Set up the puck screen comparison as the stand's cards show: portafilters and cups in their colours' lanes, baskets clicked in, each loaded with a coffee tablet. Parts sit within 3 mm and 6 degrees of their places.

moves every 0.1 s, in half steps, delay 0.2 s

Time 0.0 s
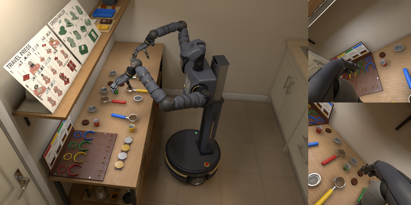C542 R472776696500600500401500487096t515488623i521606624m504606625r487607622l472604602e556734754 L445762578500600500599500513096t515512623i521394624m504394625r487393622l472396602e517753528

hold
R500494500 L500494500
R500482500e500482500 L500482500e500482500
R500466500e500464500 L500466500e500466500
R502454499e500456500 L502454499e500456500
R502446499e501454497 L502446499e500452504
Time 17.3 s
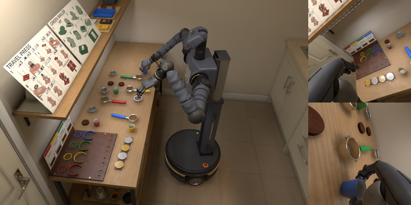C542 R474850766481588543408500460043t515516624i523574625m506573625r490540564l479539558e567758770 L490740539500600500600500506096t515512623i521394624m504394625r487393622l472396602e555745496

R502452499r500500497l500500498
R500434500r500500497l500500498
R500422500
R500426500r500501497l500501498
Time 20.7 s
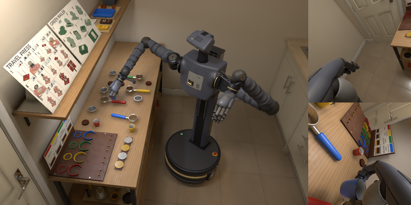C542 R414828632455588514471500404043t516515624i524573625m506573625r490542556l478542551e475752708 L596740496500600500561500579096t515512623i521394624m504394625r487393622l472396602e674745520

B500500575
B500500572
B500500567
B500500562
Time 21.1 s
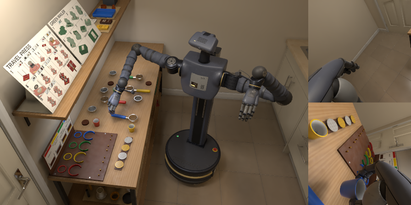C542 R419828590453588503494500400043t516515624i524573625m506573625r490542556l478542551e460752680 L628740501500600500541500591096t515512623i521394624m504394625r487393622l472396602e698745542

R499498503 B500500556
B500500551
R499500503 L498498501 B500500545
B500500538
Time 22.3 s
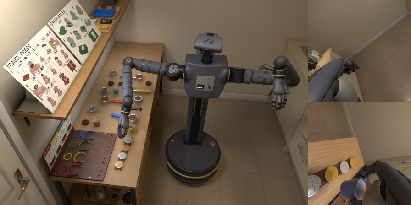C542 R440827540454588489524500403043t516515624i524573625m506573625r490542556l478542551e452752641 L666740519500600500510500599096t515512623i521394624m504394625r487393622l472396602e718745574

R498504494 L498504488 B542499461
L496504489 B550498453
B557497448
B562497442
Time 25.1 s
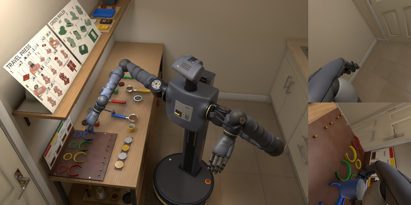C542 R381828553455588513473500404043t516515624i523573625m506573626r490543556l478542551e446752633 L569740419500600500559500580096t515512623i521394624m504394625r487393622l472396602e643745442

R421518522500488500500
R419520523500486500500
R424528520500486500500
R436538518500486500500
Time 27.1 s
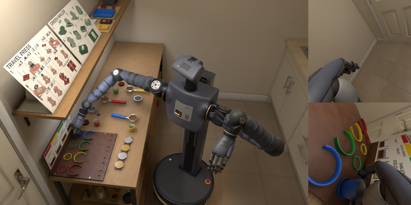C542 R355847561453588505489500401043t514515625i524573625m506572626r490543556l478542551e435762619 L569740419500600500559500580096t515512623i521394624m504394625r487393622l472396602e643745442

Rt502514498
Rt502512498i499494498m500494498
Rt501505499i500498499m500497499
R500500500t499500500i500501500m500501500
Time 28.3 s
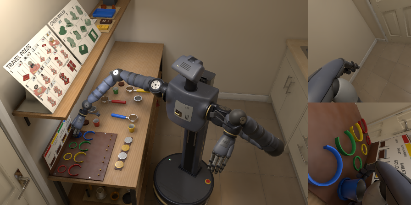C542 R355847561453588505489500401061t514508624i524584625m506584626r490541560l478541554e435762619 L569740419500600500559500580096t515512623i521394624m504394625r487393622l472396602e643745442

R500498500r500500502l500500502
R500496500l500500502
R500484500r500500502
R501468502r500500502
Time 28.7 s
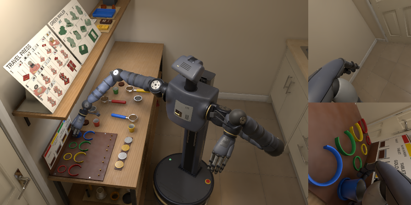C542 R355847561453588506489500401061t515509624i524584625m506585626r490541563l478540558e435762619 L569740419500600500559500580096t515512623i521394624m504394625r487393622l472396602e643745442

R517456517499500496500r500500502
R540450538499500492500
R558462557498502490500
R571480569498502488500e551466560
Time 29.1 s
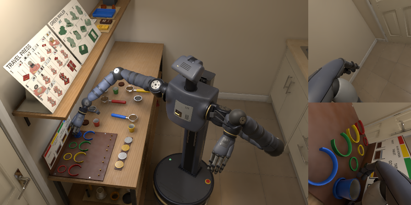C542 R359839565455589505489500401061t515509624i524584625m506585626r490541566l478539559e439757625 L568740419500600500559500580096t515512623i521394624m504394625r487393622l472396602e643745442

R578494575499500487500
R578498575499500485500
R576500576499502485500
R574500576499502485500
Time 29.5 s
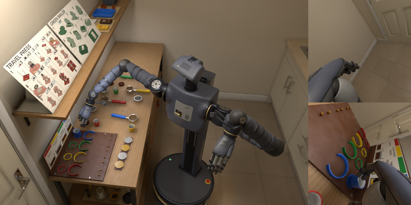C542 R376836580464593505488500401061t515509624i524584625m506585626r490541566l478539559e451750638 L569740419500600500559500580096t515512623i521394624m504394625r487393622l472396602e643745442

R571500580499500485500
R568500583498500484500
R563500587498500484500e568508538
R558500591499502485500e564512533
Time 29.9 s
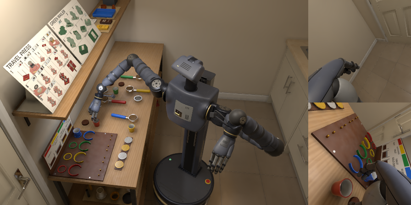C542 R390836595472596504487500401061t515509624i524584625m506585626r490541566l478539559e465747647 L569740419500600500559500580096t515512623i521394624m504394625r487393622l472396602e643745442

R550500597499502485500e565516529
R544500599499500485500
R534500600499500485500
R527500603499502485500
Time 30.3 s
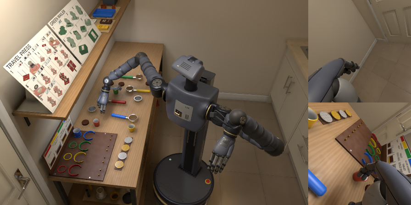C542 R403836615482598502486500401061t515509624i524584625m506585626r490541566l478539559e479750653 L569740419500600500559500580096t515512623i521394624m504394625r487393622l472396602e643745442

R519502606499502485500
R516506608499502487500e501530502
R515514601499500487500e489542500
R515526595499500487500e483554494 Le500500500
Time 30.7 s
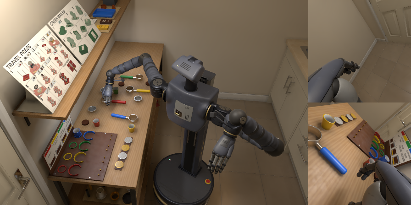C542 R409837641493600501485500401061t515509624i524584625m506585626r490541566l478539559e482755655 L569740419500600500559500580096t515512623i521394624m504394625r487393622l472396602e643745442

R509532567499500492500e477552491
R503536535500500496500e486542491
R501524515e490526495
R501508504
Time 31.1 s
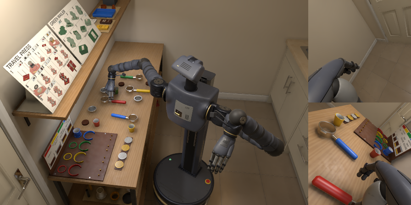C542 R412842655499600499485499401061t515509624i524584625m506585626r490541566l478539559e478766653 L568740420500600500559500580096t515512623i521394624m504394625r487393622l472396602e643745442

hold
hold
R499518498t500503500i500497500m500497499
R499538498t500505500i500494500m500495499
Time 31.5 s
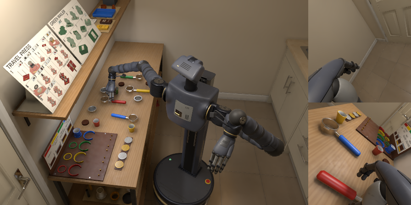C542 R412844656500600500485500401061t515509624i524584625m506585626r490541566l478539559e478767653 L569740419500600500559500580096t515512623i521394624m504394625r487393622l472396602e643745442

R499548498t500505500m500495500
R500550500t500505500i500495500m500495500e494544490
R500540500t500504500i500497500m500496500e494540490
R500524500t500502500i500499500m500499500
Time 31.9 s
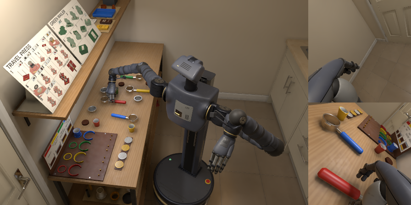C542 R412852656500600500485500401051t515513624i524579625m506580625r490541566l478539559e476774651 L568740419500600500559500580096t515512623i521394624m504394625r487393622l472396602e643745442

R500510500t500509499i500496500m500496499r500500499l501500499
Rt500502500i500499500m500499500r500499500l501500500
Rt500510499i499495500m500495499r500500498l500500499
Rt500497501i500501501m500501501r500500501l500500501
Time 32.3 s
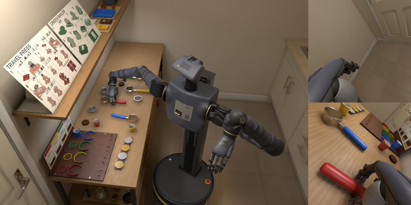C542 R412857656500600500485500401041t515519624i524576625m506576625r490541565l479539559e475777650 L568740419500600500559500580096t515512623i521394624m504394625r487393622l472396602e643745442

Rt500502500i500497500m500497500
Rt500503500i500495500m500496501
Ri500494500
Ri500495500m500496500
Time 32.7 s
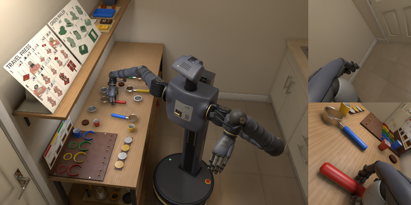C542 R412857656500600500485500401035t515522624i523572625m506573625r490540566l479539560e476777650 L569740419500600500559500580096t515512623i521394624m504394625r487393622l472396602e643745442

Rt500503500i500495500m500495500
Rt500503500i500494500m500495500
Rt500503500i500495500m500495500
Rt500499500i500499500m500495500
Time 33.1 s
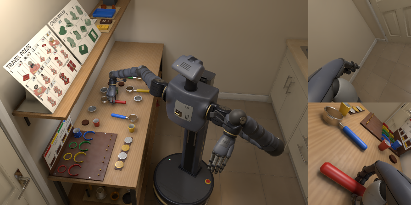C542 R412857656500600500485500401027t515526624i523566625m506567625r490540566l479539560e476777650 L569740419500600500559500580096t515512623i521394624m504394625r487393622l472396602e643745442

Rm500497500
Rt500508498i500495498m500497498r500500499l500500499
Rt501518495i499491497m500495497r500500497l500500497
Rt502524493i499489497m500492496
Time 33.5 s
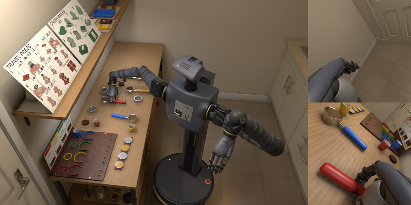C542 R412857656500600500485500401024t515525624i524564625m506564626r490540566l479539559e476777650 L569740419500600500559500580096t515512623i521394624m504394625r487393622l472396602e643745442

Rt502522494r500500497
Ri498489497m499491497r500500497l501501498
Rt502520494l501501498
R500488500r500500497l501501498
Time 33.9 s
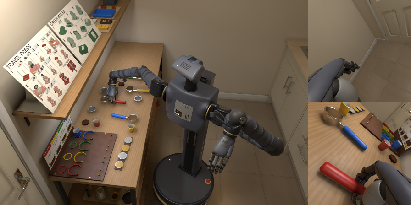C542 R412857656500600500485500401021t515528624i524563625m506564625r490540562l479540556e476777650 L569740419500600500559500580096t515512623i521394624m504394625r487393622l472396602e643745442

R499476498m500491496r500500497l500500498
R500452494
R500432483r500501497l500500498
R496424456
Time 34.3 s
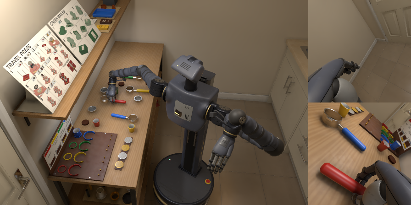C542 R412852655500600500485500401021t515528624i523564625m506564625r490540559l479540554e477774651 L568740420500600500559500580096t515512623i521394624m504394625r487393622l472396602e643745442

R492430428
R488448408r499501499l500501499e514460509
R489468397e504472505
R486482392e496482500
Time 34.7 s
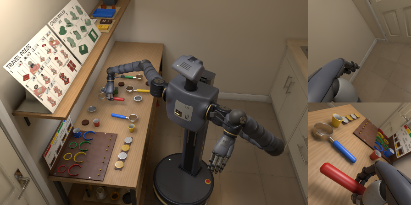C542 R410838642500600501485501401021t515527624i523564625m506564625r490541557l479541552e482764655 L569740419500600500559500580096t515512623i521394624m504394625r487393622l472396602e643745442

R486490390r500501499l500501499e483488496
R486496390498498501500e471490492
R488500391
R486496392
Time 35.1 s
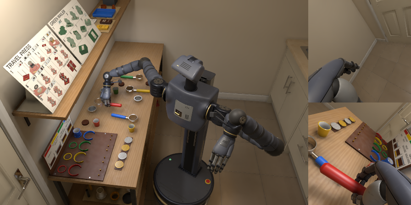C542 R407836618500600500486500401021t515527624i523564625m506564625r490542556l478542551e479761654 L568740420500600500559500580096t515512623i521394624m504394625r487393622l472396602e643745442

R486496392
R486498392
R488498391
R488496391
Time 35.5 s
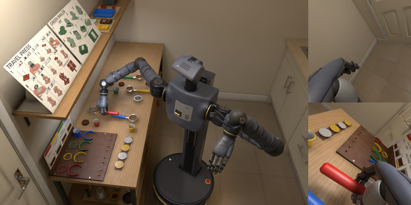C542 R403836591500600500486500401021t515528624i523564625m506564625r490542556l478542551e470759650 L568740419500600500559500580096t515512623i521394624m504394625r487393622l472396602e643745442

R488496391
R486496390500498500500
R486496392
R486498392
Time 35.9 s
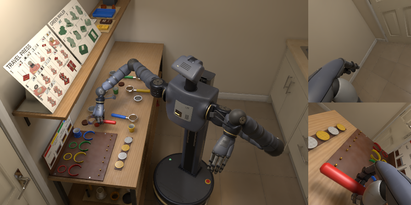C542 R401836571500600500487500401021t515527624i523564625m506564625r490542556l478542551e456758642 L568740419500600500559500580096t515512623i521394624m504394625r487393622l472396602e643745442

R486498392
R486496392
R488496391
R488496391
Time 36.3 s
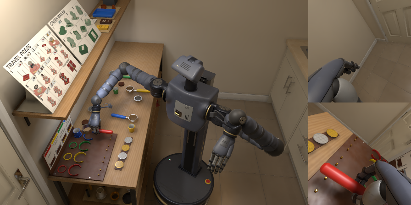C542 R398836547501600501487501401021t515527624i523564625m506564625r490542556l478542551e442759629 L568740419500600500559500580096t515512623i521394624m504394625r487393622l472396602e643745442

R486496392
R486496392498498501500
R486496392e456504412
R488498391
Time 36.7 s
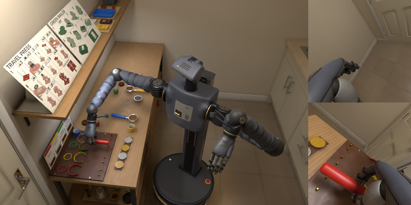C542 R394836523501600500488500401021t515528624i523564625m506564625r490542556l478542551e431761612 L568740419500600500559500580096t515512623i521394624m504394625r487393622l472396602e643745442

R486496390
R489504393501500502500
R488512395
R488526402
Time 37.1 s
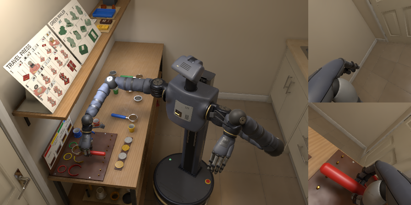C542 R391837499501600500488500401021t515528624i523564625m506564625r490542556l478542551e424763591 L568740419500600500559500580096t515512623i521394624m504394625r487393622l472396602e643745442

R489536414
R494540446
R497536475e503520464
R499520496e501510485
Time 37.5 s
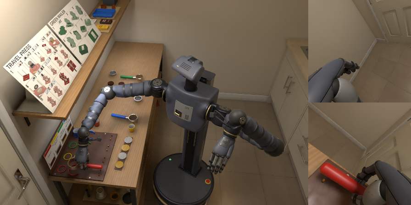C542 R389845481501600501488501401021t516528624i523564626m506564625r490542556l478542551e423769572 L568740419500600500559500580096t515512623i521394624m504394625r487393622l472396602e643745442

Re499504498
R499496503
hold
R501500502
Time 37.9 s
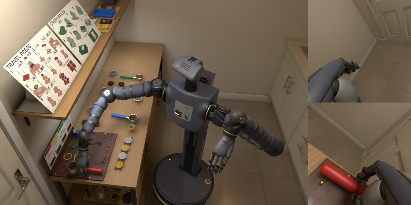C542 R389848480500600500488500401021t515528624i523564626m506564625r490542556l478542551e423770570 L568740419500600500559500580096t515512623i521394624m504394625r487393622l472396602e643745442

R501506504
R500512506
R500514506500502500500
R501512504
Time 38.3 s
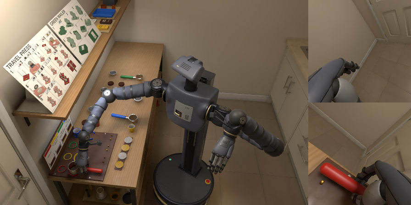C542 R389849481500600500488500401021t515528624i523564626m506564625r490542556l478542551e423771570 L568740419500600500559500580096t515512623i521394624m504394625r487393622l472396602e643745442

R500510500
R500510500
R502510499
R502510499
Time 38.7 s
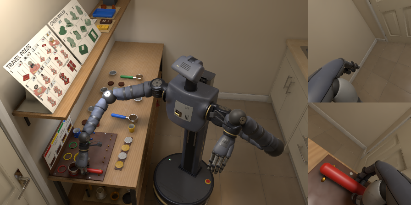C542 R389853481500600500487500401021t515528624i523564625m506564625r490542556l478542551e424773570 L568740419500600500559500580096t515512623i521394624m504394625r487393622l472396602e643745442

R500504500
hold
Ri499488496m499492497r500501500
hold
R501502502t501516496i499491497m500494498
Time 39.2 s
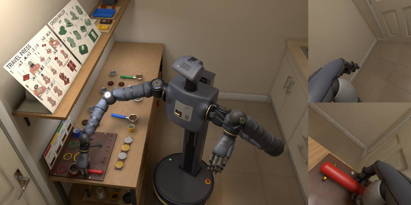C542 R389854481500600500487500401021t515527624i524563625m506564625r490543556l478542551e424774569 L568740419500600500559500580096t515512623i521394624m504394625r487393622l472396602e643745442

R501500502t500505499i499497499m500498499r500499500
Rt500499500i499501500m500501500
Rt500498500i499502500m500502500
R500500500t500497500i500503500m500503500
Rt500496500i500504500m500504500
Rt500489500i500513500m500512500r500499504l500498503
Rt500484500i500518500m500518500r500499503l501497505
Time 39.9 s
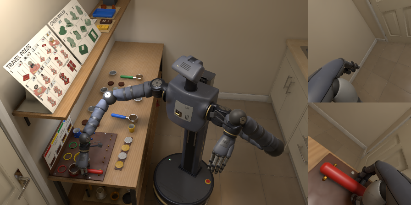C542 R389854481500600500487500401027t515524624i523566625m506567625r490542556l478542551e424774569 L569740419500600500559500580096t515512623i521394624m504394625r487393622l472396602e643745442

Rt500487500r500499507l500499503
Rl501498503
Rl501498503
Rr500500502
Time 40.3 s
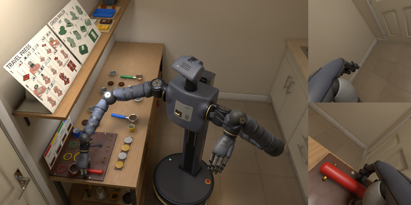C542 R389854481500600500487500401060t515509624i523584626m506584625r490541561l478540555e424774569 L569740419500600500559500580096t515512623i521394624m504394625r487393622l472396602e643745442

Rr500500502l500500502
R500498500
R500494500r500500502e499488498
R500484500l500501501
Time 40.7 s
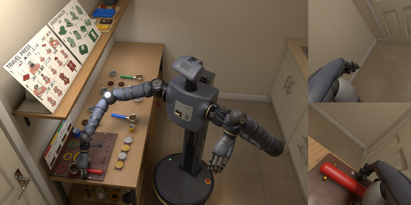C542 R389854481500600500487500401062t515508624i523585625m506585625r490541565l479538558e424774569 L569740419500600500559500580096t515512623i521394624m504394625r487393622l472396602e643745442

R503470501
R505448509501492502500
R513426517500484504500l500500501
R529424542499472509500
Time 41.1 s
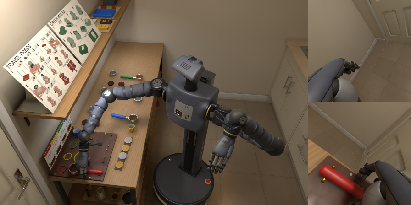C542 R390847482499600500490500401062t515508624i523585625m506585625r490541566l479539559e423769572 L568740419500600500559500580096t515512623i521394624m504394625r487393622l472396602e643745442

R550436569500462511500
R561458588500458511500
R566476595498456511500e518484602
R570492598496454512500e523484600
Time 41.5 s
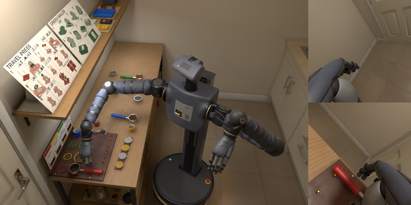C542 R399834495491600498515500401062t515508624i523585625m506585625r490541566l478539560e424763590 L569740419500600500559500580096t515512623i521394624m504394625r487393622l472396602e643745442

R570498598496454512500
R570500598496454512500
R570500598494452511500
R568502600493452509500
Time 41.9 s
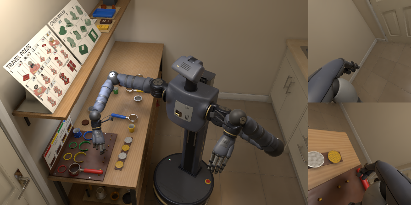C542 R415832518482598490551500414062t515508624i523585625m506585625r490541566l478539560e431761611 L569740419500600500559500580096t515512623i521394624m504394625r487393622l472396602e643745442

R568502600491452510500
R568504600491452510500
R568504600490452508500
R566502599490452506500
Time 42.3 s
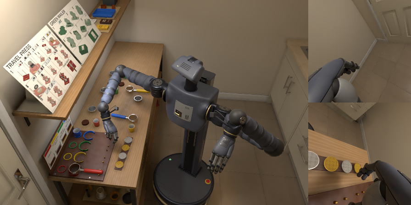C542 R428832536479595478575500433062t515508624i523585625m506585625r490541566l478539560e443758630 L568740419500600500559500580096t515512623i521394624m504394625r487393622l472396602e643745442

R566502599490452506500e571490563
R566504601489454504500e579496560
R565504597488456502500e578490554
R560510590490460502500e570486542
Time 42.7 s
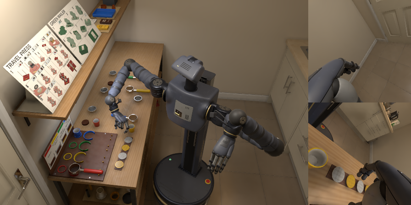C542 R442832557485592463593501463062t515508624i523585625m506585625r490541566l478539560e459756644 L568740419500600500559500580096t515512623i521394624m504394625r487393622l472396602e643745442

R552516581492466501500e559490531
R537524557494478500500e537492518
R521526533497488499500e513500506
R508518516
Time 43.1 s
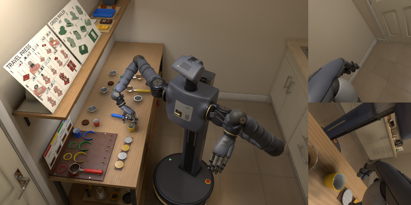C542 R454835573493588454599501486062t515508624i523585625m506585625r490541566l478539560e472754651 L569740419500600500559500580096t515512623i521394624m504394625r487393622l472396602e643745442

hold
hold
R500500500
R500504500
R500518500
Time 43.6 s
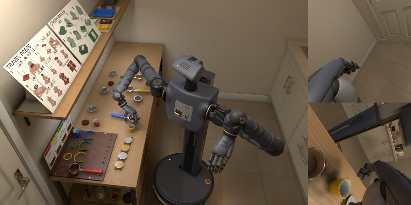C542 R455837575495588454599500488062t515508624i523585625m506585625r490541566l478539560e472754651 L569740419500600500559500580096t515512623i521394624m504394625r487393622l472396602e643745442

R502534499
R500546500
R500548500
R500538500
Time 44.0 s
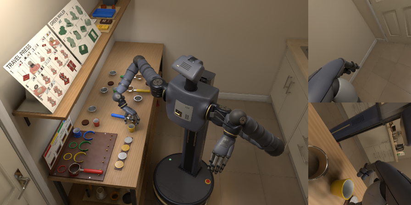C542 R455843575495588454599500488062t515508624i523585625m506585625r490541566l478539560e468755649 L569740419500600500559500580096t515512623i521394624m504394625r487393622l472396602e643745442

R501524502
R501512502
hold
hold
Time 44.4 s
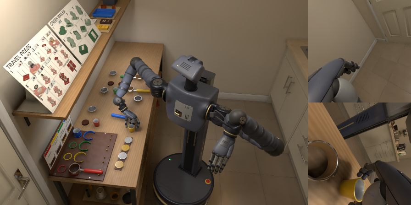C542 R455850575495588454599500488062t515508624i523585625m506585625r490541566l478539560e465757648 L568740419500600500559500580096t515512623i521394624m504394625r487393622l472396602e643745442

Rt500505500i500496500m500496500
Ri500495500m500495500
Rt500505500m500495500
Rt500504500i500495500m500495500
